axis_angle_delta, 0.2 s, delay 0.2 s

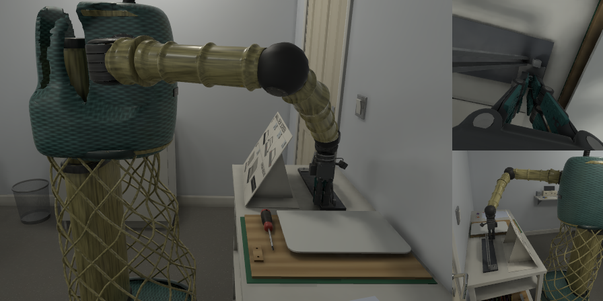R 728 -55 30, 0 -1 -100, 5 -100 1, 9. Base. Camera 514 -1235 568, -10 95 -30, 99 11 1

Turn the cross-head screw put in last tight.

position: 0.4 1.3 -0.1; rotation: 0.00 -0.01 -1.00 47.8; gripper: 0.0
base: 0.0 0.0 0.0
